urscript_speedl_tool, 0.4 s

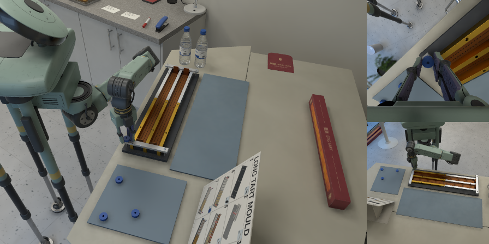R -179 859 790, 0 100 0, 82 0 57, 26. Base. Camera 933, 4 69 72, 100 -5 0

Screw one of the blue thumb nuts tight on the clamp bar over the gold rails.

speedl(in_tool([0.001, 0.002, 0.001, 0.00, 0.00, 0.20]), a=5)
rq_move(168)
set_base([0.000, 0.000, 0.000])
